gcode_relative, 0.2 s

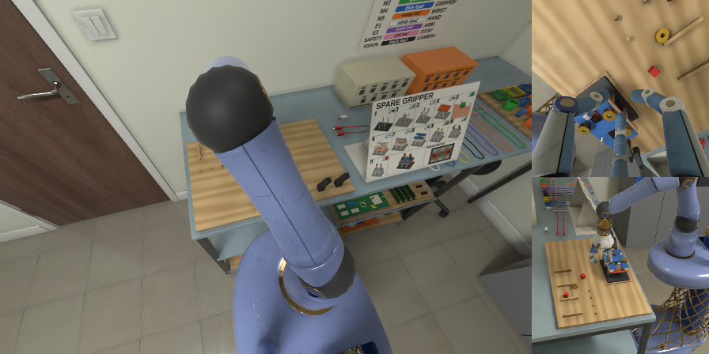R 478 56 138, -1 -1 -100, 41 -91 1, 37, tips 0 -26 147, 23 13 147, -23 13 147. Base. Head -15 57. Camera 7 133 729, 52 -14 -84, -27 -96 0

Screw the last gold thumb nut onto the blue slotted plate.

G91 G1 X18.6 Y3.8 Z0.0 A0.2 B0.0 C17.1 S36.6
